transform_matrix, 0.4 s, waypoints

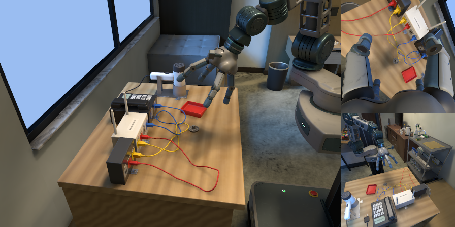R 526 100 217, 50 8 -86, 17 -99 1, 160, tips 0 -94 157, 93 0 158, 0 93 157, -94 0 157. Camera 493 912 638, 16 -83 -54, -99 -17 -3
matrix: 0.852 0.170 0.495 0.526 0.150 -0.985 0.080 0.100 0.502 0.006 -0.865 0.217; gripper: 0.160; thumb: 0.000 -0.094 0.157; index: 0.093 0.000 0.158; middle: 0.000 0.093 0.157; ring: -0.094 0.000 0.157

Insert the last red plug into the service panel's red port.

done
